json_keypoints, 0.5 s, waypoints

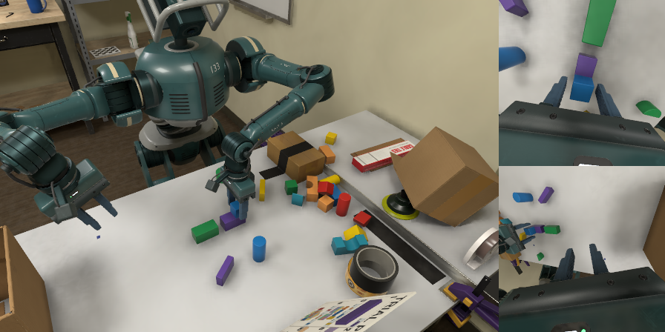R 448 -362 238, -5 31 -95, 16 -94 -31, 29. L 411 -35 56, 0 -2 -100, -100 0 0, 54. Base. Camera 999 -353 744, -67 41 -63, 52 85 0
{"right": {"points": [454.4, -399.2, 351.7, 443.8, -339.1, 245.4, 451.9, -385.3, 230.0]}, "left": {"points": [410.8, -31.8, 175.7, 373.6, -34.8, 55.8, 447.8, -34.7, 55.7]}, "base": [0.0, 0.0, 0.000]}

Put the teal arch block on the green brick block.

{"right": {"points": [454.4, -399.1, 351.8, 443.8, -339.0, 245.6, 451.9, -385.2, 230.1]}, "left": {"points": [410.9, -32.4, 175.9, 349.7, -35.0, 56.0, 471.9, -35.0, 55.9]}, "base": [-0.5, 0.0, 0.000]}
